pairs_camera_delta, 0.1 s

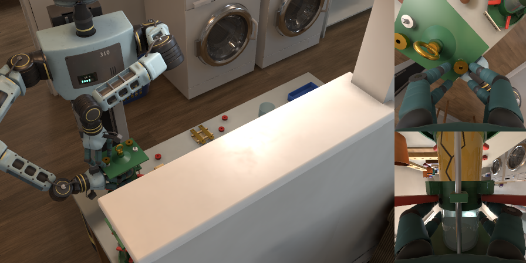R -258 133 1544, 81 -25 52, -56 -58 59, 68, tips 19 -42 131, 19 43 131, -19 38 131, -19 -38 131. L -317 87 1464, 2 70 71, -25 69 -68, 31, tips 19 23 131, 19 -24 131, -19 -22 131, -19 23 131. Base. Camera 1343, -2 -70 -71

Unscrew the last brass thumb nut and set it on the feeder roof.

R: position x=+0 y=+0 z=+0 rotation rx=+0.2 ry=+0.2 rz=-0.2 grip=-15 thumb thumb_x=-1 thumb_y=+34 thumb_z=-6 index index_x=+4 index_y=-50 index_z=-17 middle middle_x=+4 middle_y=-46 middle_z=-18 ring ring_x=+4 ring_y=+46 ring_z=-17 | L: position x=+1 y=-3 z=+4 rotation rx=+0.3 ry=+9.8 rz=+10.0 grip=-9 thumb thumb_x=+0 thumb_y=-5 thumb_z=+0 index index_x=+0 index_y=+4 index_z=+0 middle middle_x=+0 middle_y=+5 middle_z=+0 ring ring_x=+0 ring_y=-5 ring_z=+0 | base forward=+0 left=+0 turn_left=+0.0
